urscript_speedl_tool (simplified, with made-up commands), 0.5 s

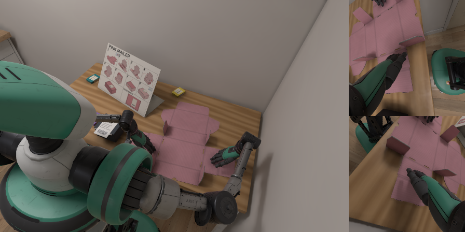R 339 902 490, 38 90 -19, -80 43 43, 31, tips 56 103 74, 26 144 97, 7 156 99, -17 145 97, -40 124 84. L -156 903 572, -44 90 -5, -89 -45 -12, 32, tips 55 -104 75, 27 -143 97, 8 -159 93, -17 -145 97, -40 -125 83. Base. Camera 937, 5 74 67, 100 -6 0

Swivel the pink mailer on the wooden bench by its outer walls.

right: speedl(in_tool([-0.036, -0.138, -0.040, 0.13, 0.00, -0.02]), a=5)
right: rq_move(186)
right: set_thumb([0.000, 0.000, 0.000])
right: set_index([0.000, 0.000, 0.000])
right: set_middle([-0.003, 0.014, -0.011])
right: set_ring([0.000, 0.000, 0.000])
right: set_little([0.000, 0.000, 0.000])
left: speedl(in_tool([-0.043, 0.134, -0.023, 0.01, 0.00, 0.00]), a=5)
left: rq_move(179)
left: set_thumb([0.000, 0.000, 0.000])
left: set_index([0.000, 0.000, 0.000])
left: set_middle([-0.011, -0.001, 0.003])
left: set_ring([0.000, 0.000, 0.000])
left: set_little([0.000, 0.000, 0.000])
set_base([0.000, 0.000, -0.002])
